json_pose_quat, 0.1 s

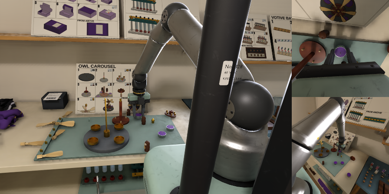R 596 166 835, 0 0 -100, 18 -98 0, 37. Camera -304 291 1295, 92 -17 -36, -16 -99 4
{"arm": {"position": [0.596, 0.166, 0.835], "rotation": [0.001, 0.996, 0.089, 0.001], "gripper": 0.037}}

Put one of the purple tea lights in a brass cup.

{"arm": {"position": [0.596, 0.167, 0.851], "gripper": 0.031}}
